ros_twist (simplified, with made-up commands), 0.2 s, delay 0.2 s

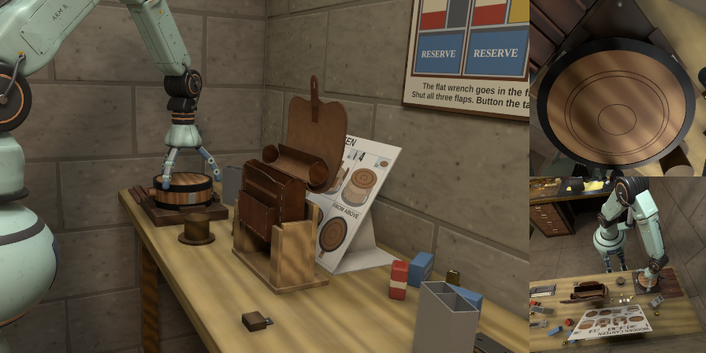R 435 154 83, -1 -2 -100, 9 -100 2, 142, tips 0 -94 139, 80 46 140, -80 46 140. Base. Camera -121 -909 377, 60 77 -23, 79 -61 4

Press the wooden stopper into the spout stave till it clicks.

twist: {linear: {x: 0.000, y: 0.000, z: 0.036}, angular: {x: 0.00, y: 0.00, z: 0.00}}
gripper: {position: 0.142}
thumb: {thumb_x: 0.000, thumb_y: 0.000, thumb_z: 0.000}
index: {index_x: 0.000, index_y: 0.000, index_z: 0.000}
middle: {middle_x: 0.000, middle_y: 0.000, middle_z: 0.000}
cmd_vel: {linear: {x: 0.000, y: 0.000}, angular: {z: 0.00}}
